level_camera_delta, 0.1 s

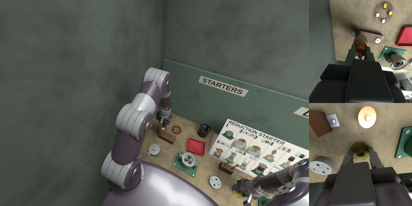R 503 912 94, 1 100 1, 87 0 -49, 49. L 59 762 459, -1 100 0, 87 0 -49, 30. Base. Camera 926, 0 75 66, 100 0 0

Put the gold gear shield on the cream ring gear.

R500501501500500500460 L500501500500500500490 B500500500
